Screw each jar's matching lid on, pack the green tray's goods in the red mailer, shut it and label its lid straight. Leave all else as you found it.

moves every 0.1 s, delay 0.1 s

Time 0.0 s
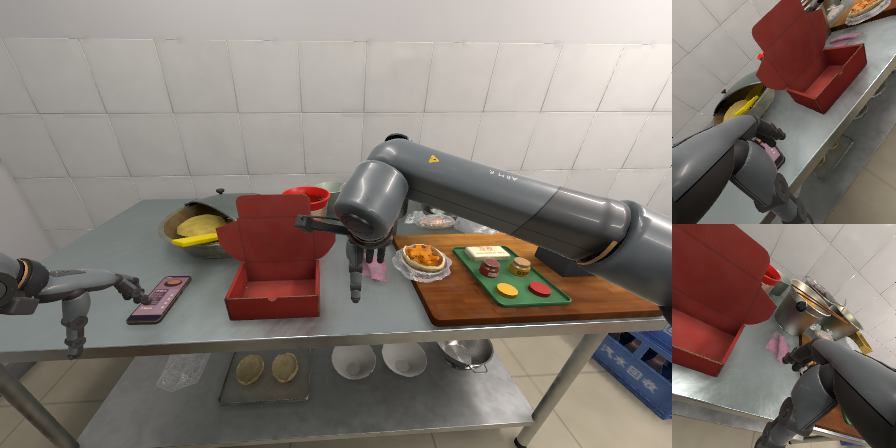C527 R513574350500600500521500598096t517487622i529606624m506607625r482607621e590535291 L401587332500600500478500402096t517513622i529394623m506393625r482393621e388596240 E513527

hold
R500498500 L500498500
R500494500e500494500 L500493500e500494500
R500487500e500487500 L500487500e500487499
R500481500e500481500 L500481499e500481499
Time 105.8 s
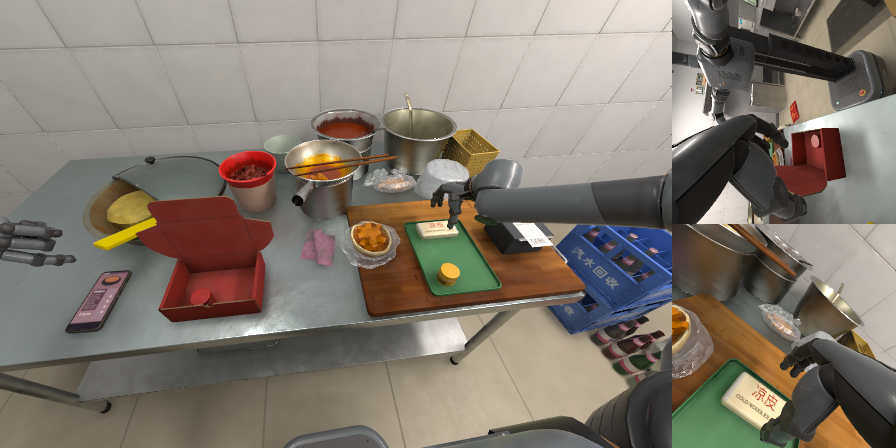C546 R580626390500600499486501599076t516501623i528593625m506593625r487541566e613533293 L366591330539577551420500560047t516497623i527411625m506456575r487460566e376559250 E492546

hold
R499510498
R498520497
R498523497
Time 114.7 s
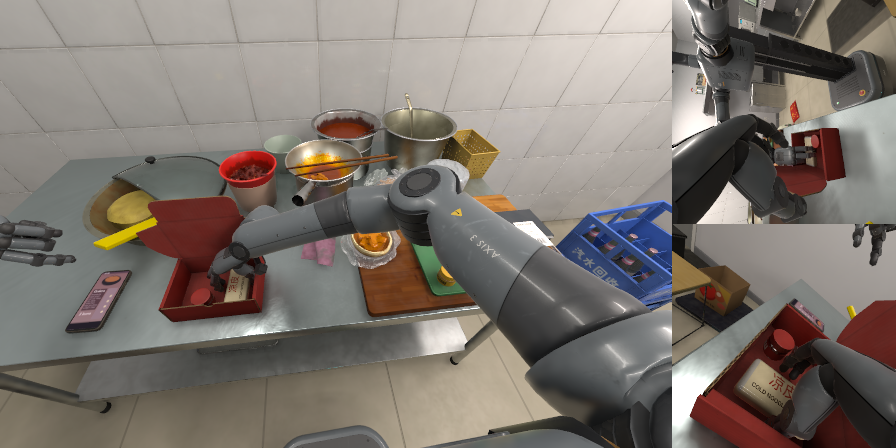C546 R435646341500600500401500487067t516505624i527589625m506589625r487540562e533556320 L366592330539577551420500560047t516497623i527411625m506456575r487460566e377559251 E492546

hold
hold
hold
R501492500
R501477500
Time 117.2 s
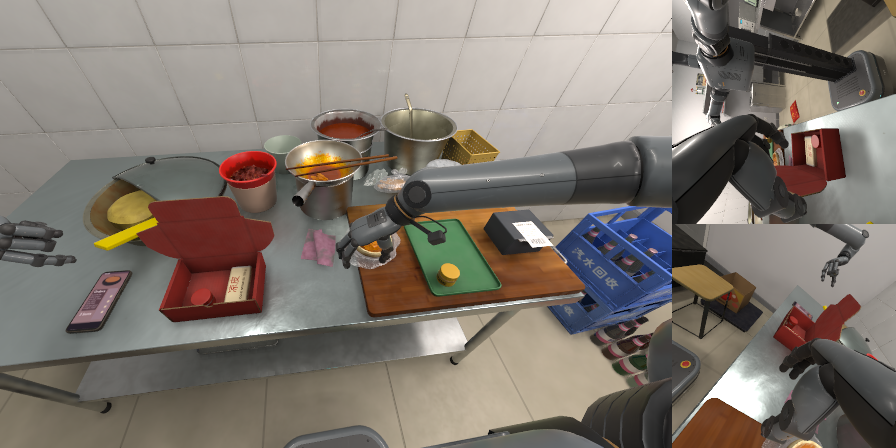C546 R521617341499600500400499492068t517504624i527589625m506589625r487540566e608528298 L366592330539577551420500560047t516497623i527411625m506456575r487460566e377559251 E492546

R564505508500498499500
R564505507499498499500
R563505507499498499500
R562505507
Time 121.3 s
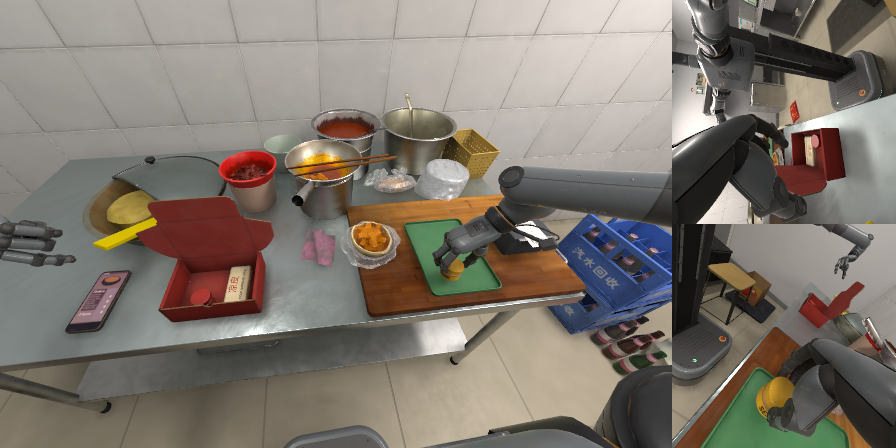C546 R575627345500600500401500486039t516518623i526573624m506574624r487542557e619532281 L366592330539577551420500560047t516497623i527411625m506456575r487460566e376559250 E492546

R463471497500502500500t502525494i499489498m500488497
R447487496500503500500t503527493i499488497m500486496e495494508
R439496496500503500500
R438498496500503500500t503525494
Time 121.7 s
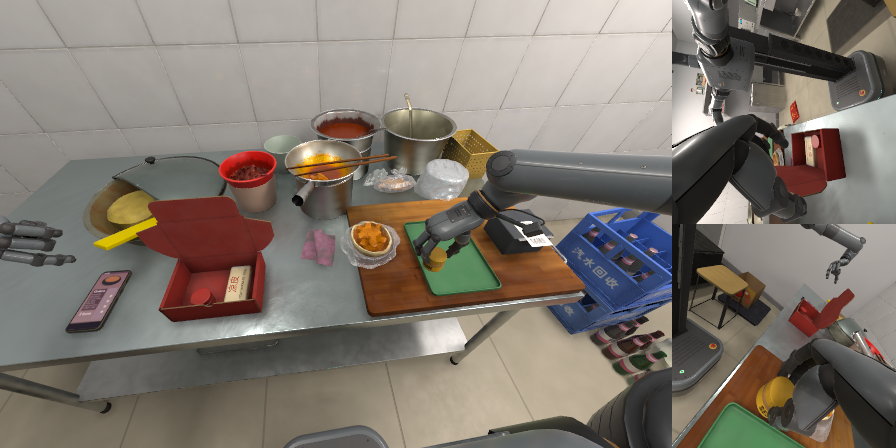C546 R557616344501600500401501490038t516519623i526573624m506574625r486543557e619528280 L366591330539577551420500560047t516497623i527411625m506456575r487460566e376559251 E492546

R439499495500503501500i499488498m500487496
R439498494500503501500e484499527
R439498494500503501500t503523494i499489498m500488496e480497530
R439499495500503501500t502522495e476497532
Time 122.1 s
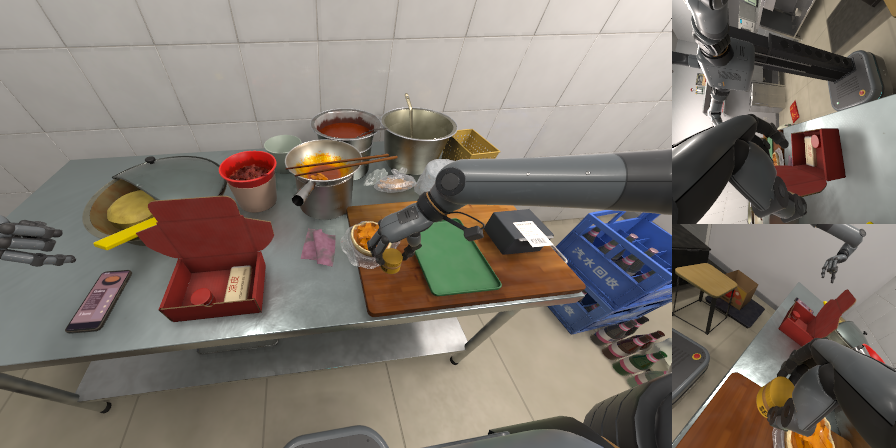C546 R530615341501600500400501494038t516519623i526573625m506574625r486543557e614528290 L366591330539577551420500560047t516497623i527411625m506456575r487460566e376559251 E492546

R438499496501503501500t502521495i499490498m500489497e471497533
R438499495501504500500e466496533
R438498495500504500500t502520496e462494532
R438498495500503501500e456493531
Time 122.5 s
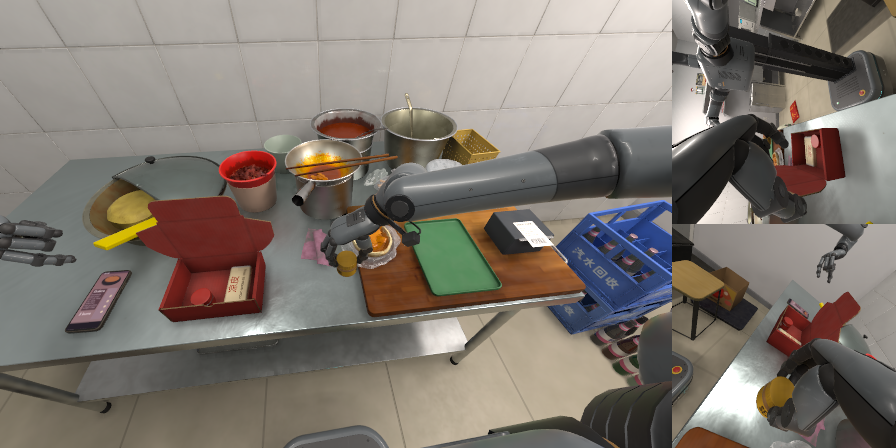C546 R504615338501600500400501499038t516519623i526573625m506574625r486543557e601526304 L366592330539577551420500560047t516497623i527411625m506456575r487460566e377559250 E492546

R438498496501503501500i499491498
R439499497501503501500
R438498500e450501521
R439498504500501501500e447505518
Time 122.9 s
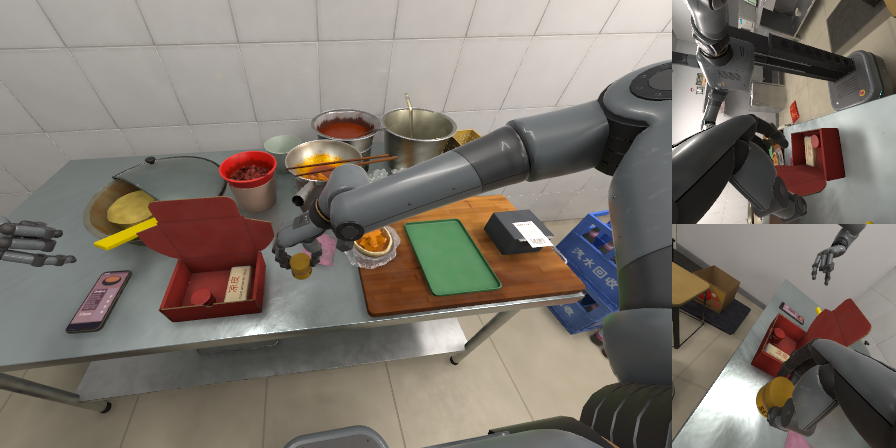C546 R478615336501600500400501503038t516519623i526573624m506574625r486543557e581525316 L366592330539577551420500560047t516497623i527411625m506456575r487460566e377559251 E492546

R438498508t502521495i499490498e447509514
R438498509e447512510
R439497510e448514506
R439498510t502523495e447518502
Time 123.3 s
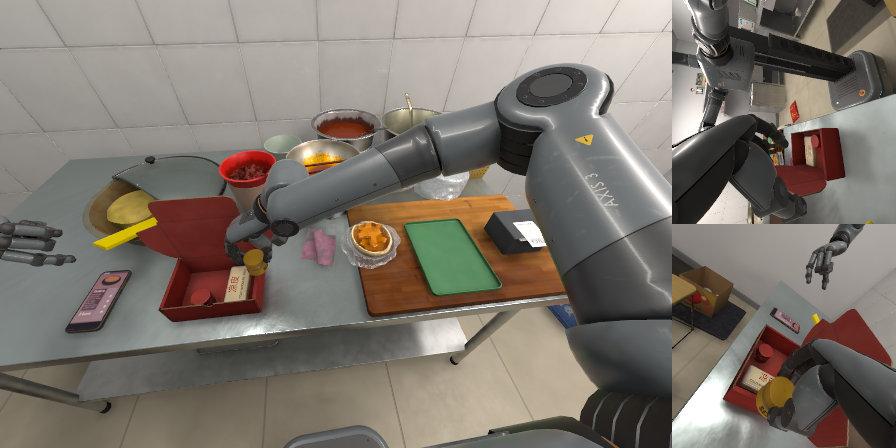C546 R451614339501600500400501503038t516519623i526573624m506574625r486543557e558528322 L366591330539577551420500560047t516497623i527411625m506456575r487460566e377559250 E492546

R439498510e445522498
R442498509e447523493
R452498508e455519490
R465500506
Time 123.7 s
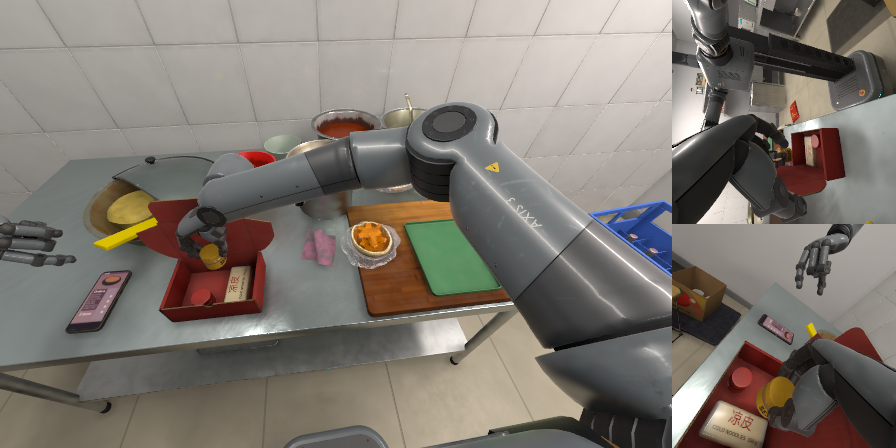C546 R426613342501600500400501503038t516519623i526573624m506574625r486543557e535536321 L366592330539577551420500560047t516497623i527411625m506456575r487460566e377558250 E492546

R481499504
hold
hold
hold
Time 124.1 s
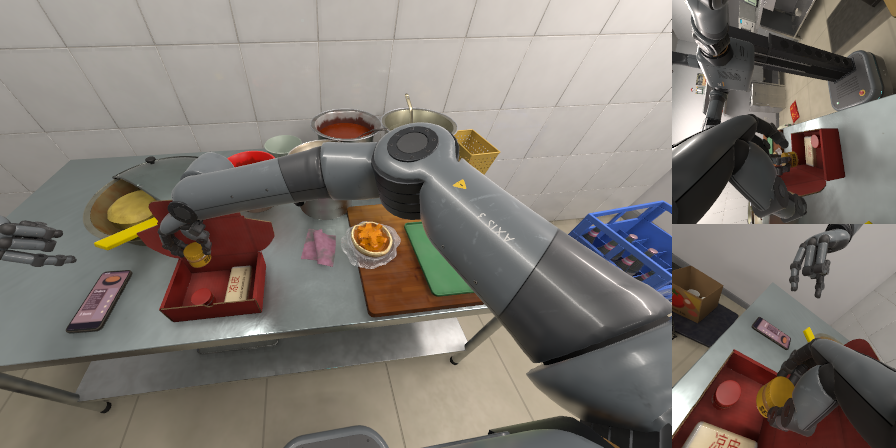C546 R419613343501600500400501503038t516519623i526573624m506574625r486543557e525541318 L366592330539577551420500560047t516497623i527411625m506456575r487460566e377559251 E492546

hold
hold
R499513499500501500500
R498526498
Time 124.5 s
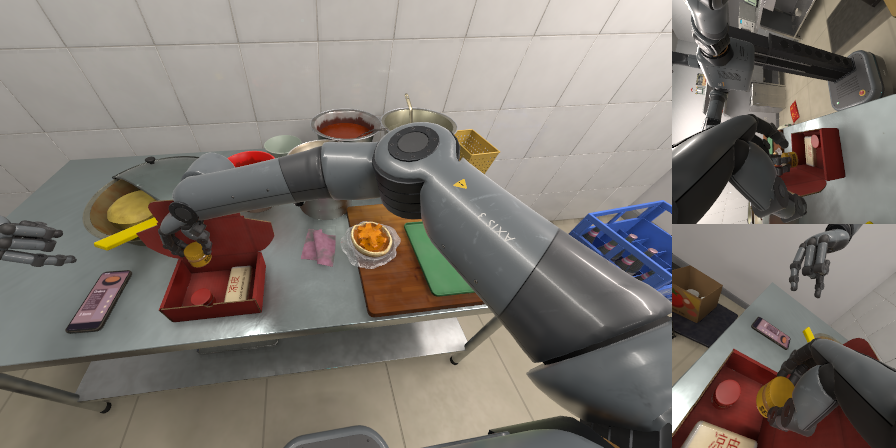C546 R419613343500600500400500504038t516519623i526573624m506574625r486543557e525541318 L366592330539577551420500560047t516497623i527411625m506456575r487460566e377559251 E492546

R498535497499501501500
R499537499e494519496
R500538499
R500535500
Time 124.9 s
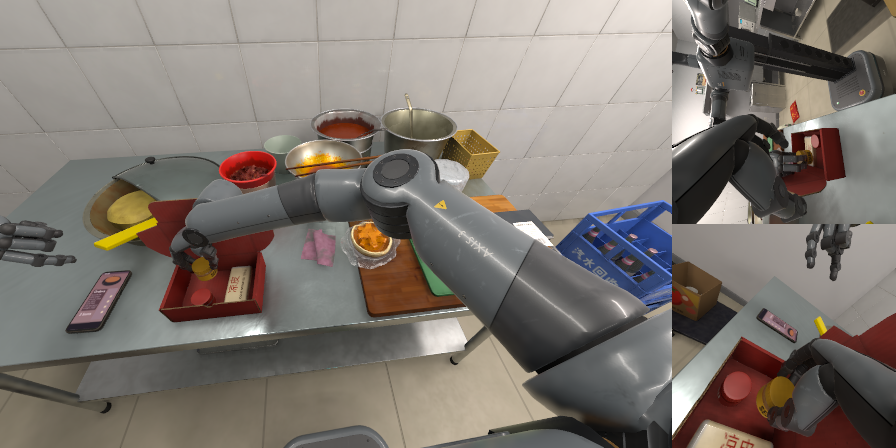C546 R418629342500600499400500505038t516519623i526573624m506574625r486543557e523549317 L366592330539577551420500560047t516497623i527411625m506456575r487460566e377559250 E492546

R500528500
R500519500
R501512500
R501509500
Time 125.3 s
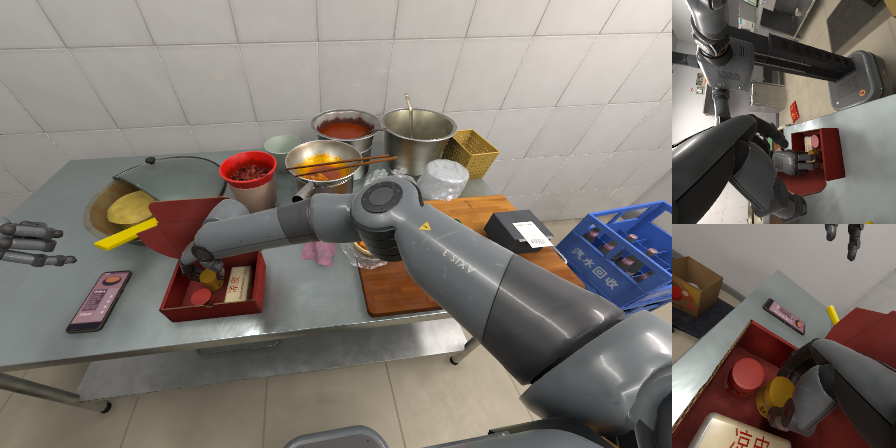C546 R418640342500600499400500505038t516519623i526573624m506574625r486543557e520558314 L366592330539577551420500560047t516497623i527411625m506456575r487460566e377559250 E492546

R500505500
hold
hold
hold
Li500499500m500500501
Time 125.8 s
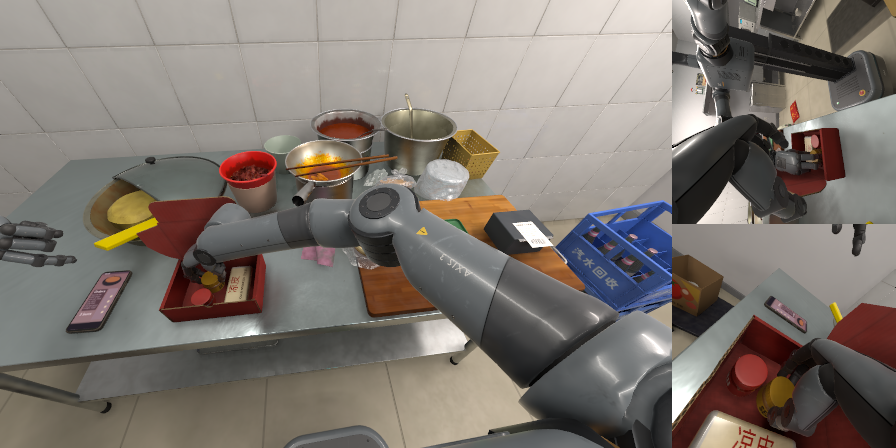C546 R418642342500600500400500505038t516519623i526573624m506574625r486543557e519560314 L366592330539577551420500560047t516497623i527411625m506456575r487460566e377559251 E492546

Lt500504500i501494500m500499511
Lt500509500i501488500m500490531
Lt501512499i501488499m500461545
Lt501511499i501490498m500441536
Lt500508499m500456518
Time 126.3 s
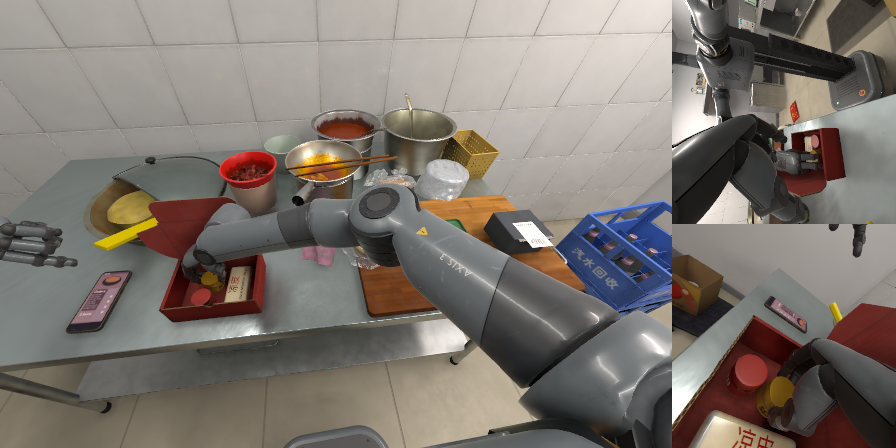C546 R418642342500600500400500505038t516519623i526573624m506574625r486543557e519559314 L366592330539577551420500560067t517505623i529399625m506445608r487460566e377559251 E492546

Lt500504499m500475501
Lm500489499
hold
R501500500t502513498i500494499m500493498 Lt500489502i499505501m500507500
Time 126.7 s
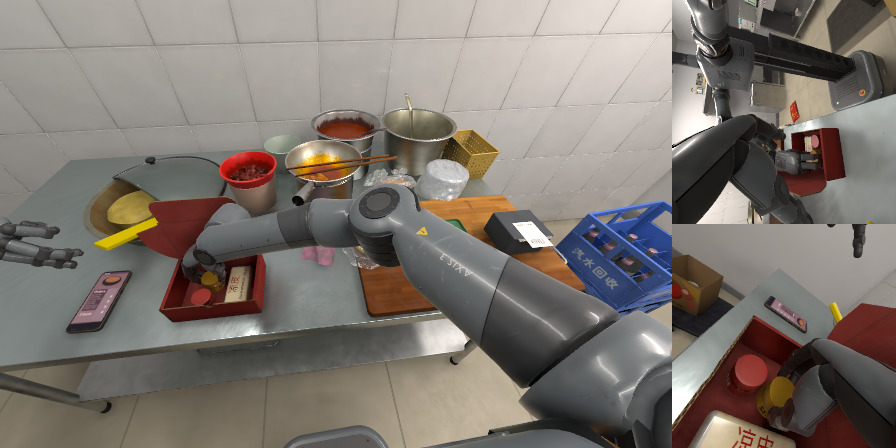C546 R418642342500600500400500505038t516519623i526573624m506574625r486543557e519559314 L366592330539577551420500560096t517513622i529395624m506397624r487460566e377559251 E492546

Rt500501500i500499500m500499500 Lt500483502i499511501m500513500
Rt500499500i500501500m500501500 Lt500483501i499511500m500513500
Rt500499500i500502500m500502500 Lt500488500i499509499m500512500
Rt500499500i500502500m500502500 Lt500495500i499508499m500512500
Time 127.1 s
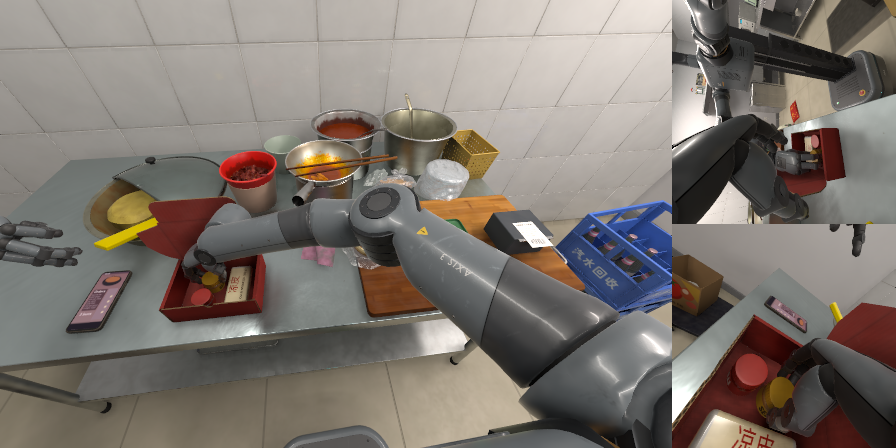C546 R418642342500600500400500505041t516517624i526574625m506575625r486543557e520560314 L366592330539577551420500560075t517498624i528406625m506406624r487460566e377559251 E492546

Rt500498500i500503500m500502500 Lt500494500i499510500m500505500
Rt500494500i501506500m500506500r500499503 Li499505500m500504500
Rr500499505 Lt500499500i500501500m500501500
Rt501497500r500499505 Lt500495500i500502500m500504500r500500499
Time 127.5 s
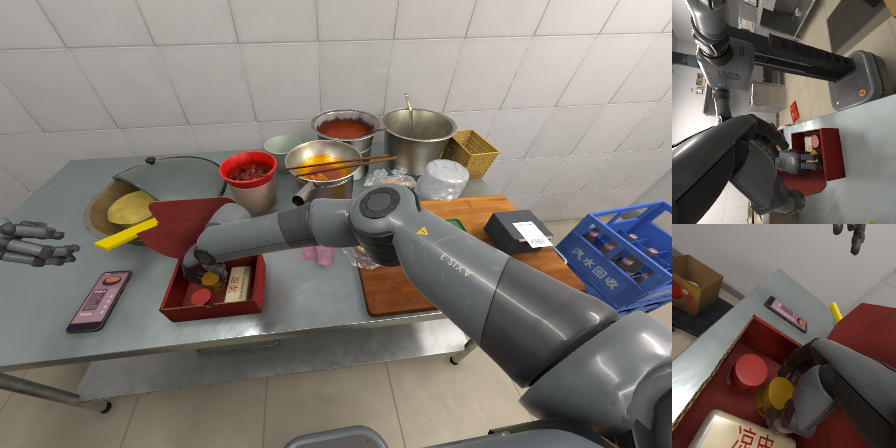C546 R418642342499600500400500505048t516514624i526578625m506579625r487542557e520559314 L366592330539577551420500560058t517490624i527416625m506416624r487460566e377559251 E492546

Rr500499506 Lt500499500i500502500m500501500r500500501
Rr500499505 Lt500496500i500503500m500502500r500501500
Lt500501500m500499500r500500501
Rr500500502
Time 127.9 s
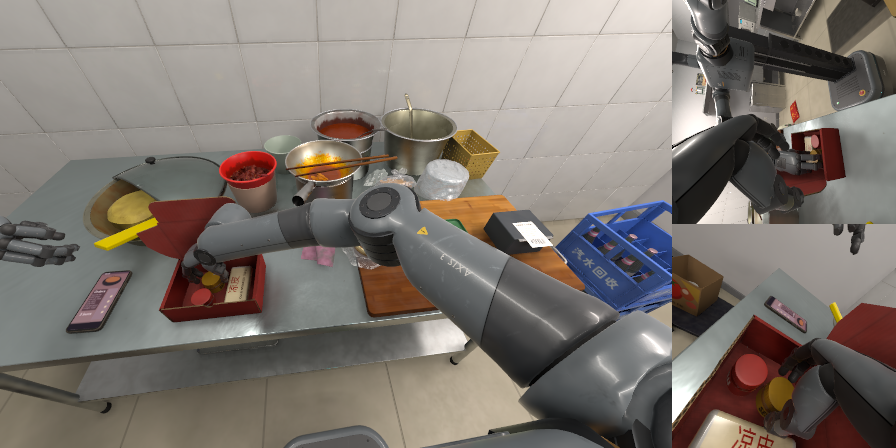C546 R418642342500600500400500505054t517511623i527582625m506582625r487541565e520559314 L366592330539577551420500560053t517487624i527417625m506418624r487460567e377559251 E492546

hold
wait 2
R500492500
R500478500
R501464500501500500500e507473509
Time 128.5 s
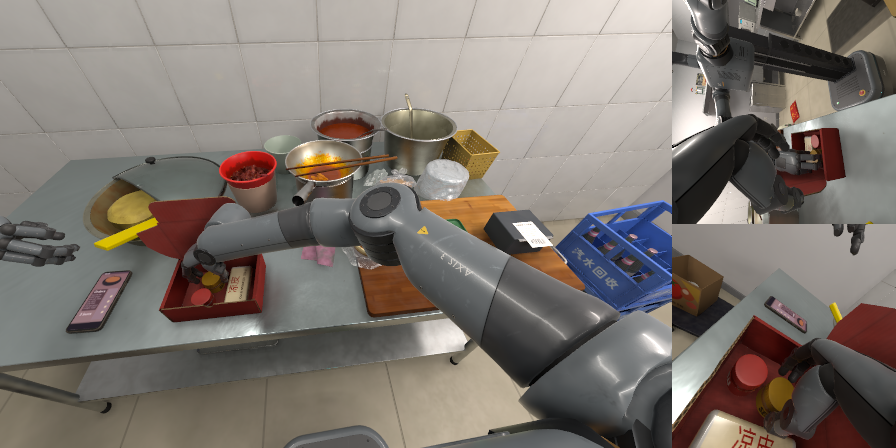C546 R418641342500600500400500505054t517511623i527582625m506582625r487541567e520559314 L366592330539577551420500560054t517488624i527418625m506418624r487460567e377559251 E492546

R502457500501499500500e511468508
R507456500504495501500e517469510
R516459500508488504500e529472512
R524466500512483506500e537477513
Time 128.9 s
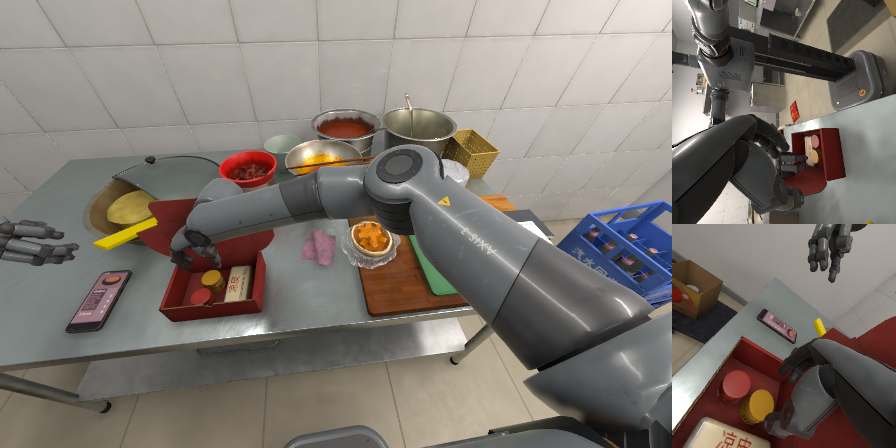C546 R419624342499600503400499502054t517511623i527582625m506582625r487541567e525546318 L366592330539577551420500560054t517488624i527418625m506418624r487460567e377559251 E492546

R528474501514480506500e542483510
R530480501515479506500e542490508
R530482501516478507500e543495506
R530484501516478507500 L504501504
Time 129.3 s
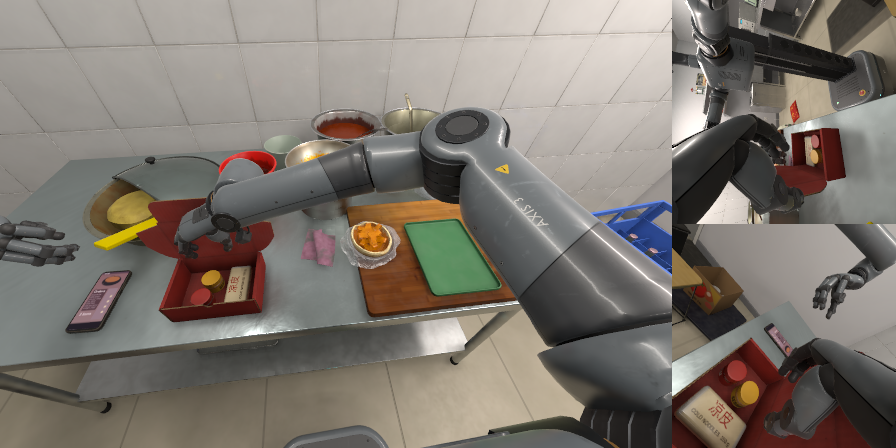C546 R430612343486597521404492473054t517511623i527582625m506582625r487541567e541538323 L366592330539577551420500560054t517488624i527418625m506418624r487460567e376559251 E492546

R530484502516478506500 L514503512
R531484503516478506500 L524505520
R532485504515478507500 L532506526
R531486509514479506500 L535507529500499500500
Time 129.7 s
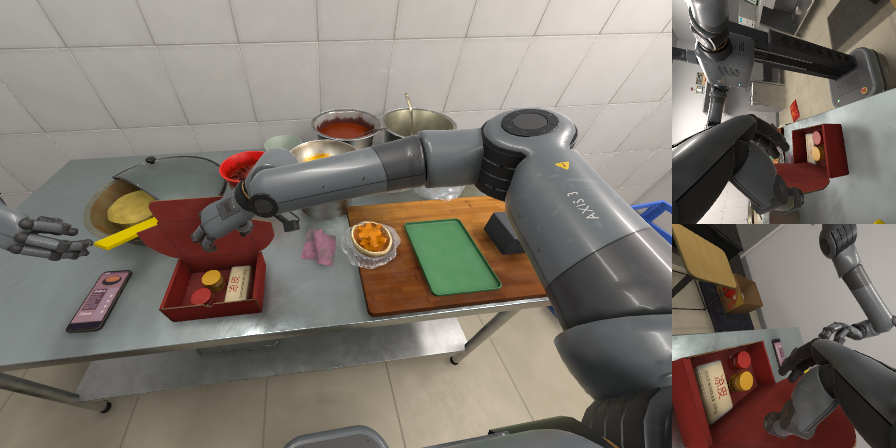C546 R442604345467587536419493442054t517511623i527582625m506582625r487541567e560539324 L371593335539577551420500560054t517488624i527418625m506418624r487460567e378560253 E492546

R529487521513482505500 L536508530
R522491530509487504500e514516497 L532507527
R514496534504494502500 L526506523
R506499528 L517504516
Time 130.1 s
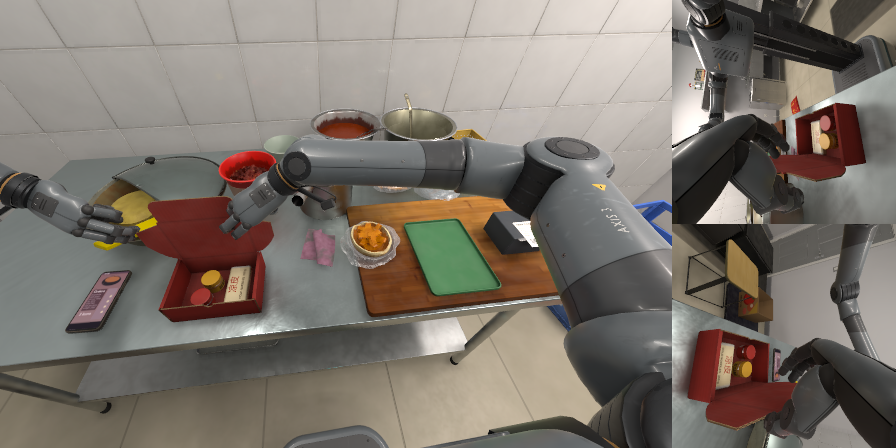C546 R453597353450577540437500422054t517511623i527582625m506582625r487541567e572547322 L386596348538577551420501560054t517488624i527418625m506418624r487460567e380565260 E492546

R502500514 L508502507
R500500503
hold
hold
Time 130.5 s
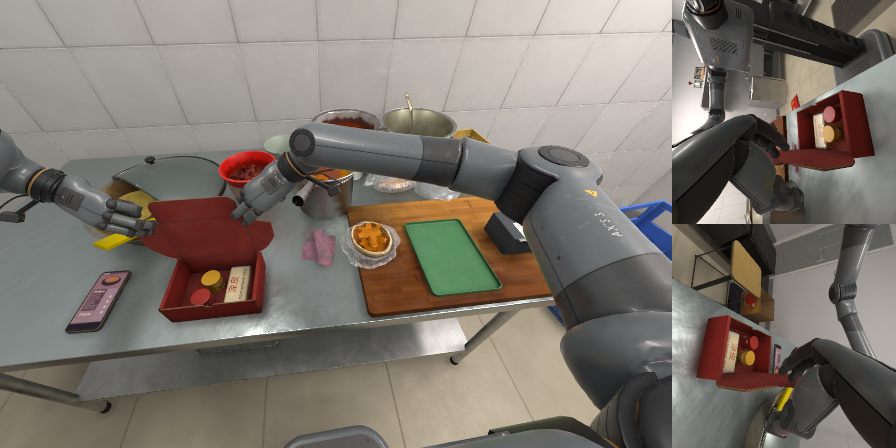C546 R454597360449576540438500421054t517511623i527582625m506582625r487541567e571549322 L391598352538577551420501559054t517488624i527418625m506418624r487460567e382566262 E492546

hold
hold
R501500501
hold
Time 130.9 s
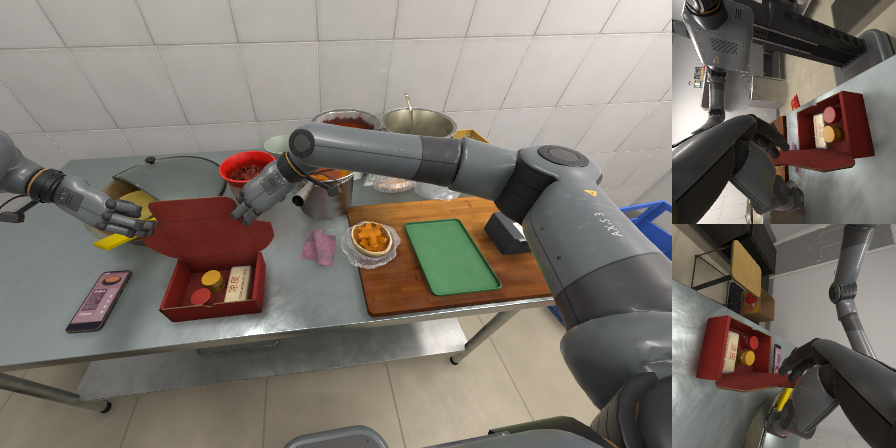C546 R454597360449576540438500421054t517511623i527582625m506582625r487541567e571549322 L390597352538577551420500559054t517488624i527418625m506418624r487460567e382566262 E492546

hold
R500500500
hold
R500502500t500503500i500498500m500497500 L500501500t500498500i500502500m500502500
R501511498t500505500i500495500m500494500 L501511500t500495500i500505500m500505500e500501498
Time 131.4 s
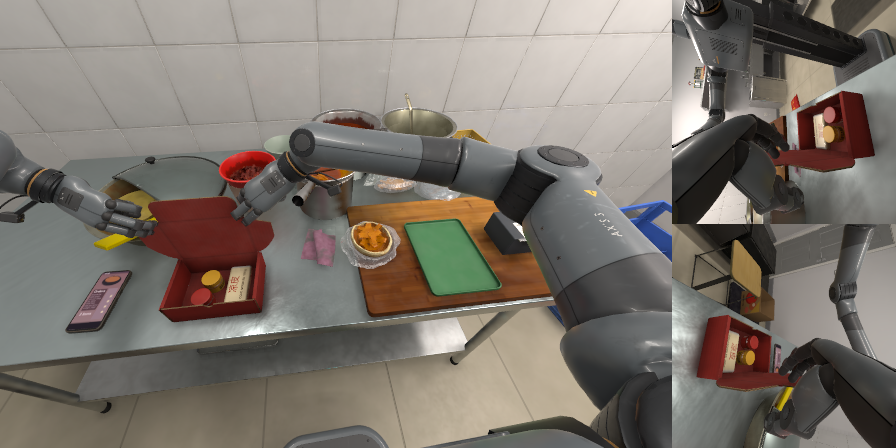C546 R454597360449576540438500421054t517511623i527582625m506582625r487541567e571549322 L390597352538577551420500559054t517488624i527418625m506418624r487460567e382566262 E492546

R502522496500501500500t500505500 L502523500
R501528496t500505500i500495500m500494499 L501528501t500496500i500505500m500505500
R501529498t500504500i500495500m500494500e498509500 L501529500t500496500i500505500m500505500
R500524499t500504500i500495500m500495500e497508500 L500524499t500496500i500505500m500505500
